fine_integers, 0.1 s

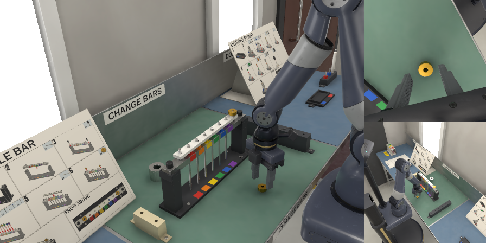R 319 68 41, 1 0 -100, -94 33 -1, 49. Base. Camera -71 863 712, 58 -67 -47, -77 -63 -6
31916,6845,4122,-18139,25539,-118,4882,0,0,0

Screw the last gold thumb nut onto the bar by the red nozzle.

31918,6856,3991,-18124,25549,-116,4582,3,0,0
